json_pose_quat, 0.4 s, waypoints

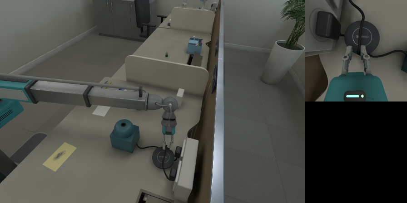R 113 -974 46, -58 -16 -80, -25 97 -2, 18. Camera -314 -1021 697, 72 21 -67, 31 -95 3
{"arm": {"position": [0.113, -0.974, 0.046], "rotation": [0.312, 0.115, -0.942, 0.048], "gripper": 0.018}}

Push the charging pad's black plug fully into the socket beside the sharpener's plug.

{"arm": {"position": [0.115, -0.973, 0.048], "rotation": [0.321, 0.115, -0.939, 0.047], "gripper": 0.022}}
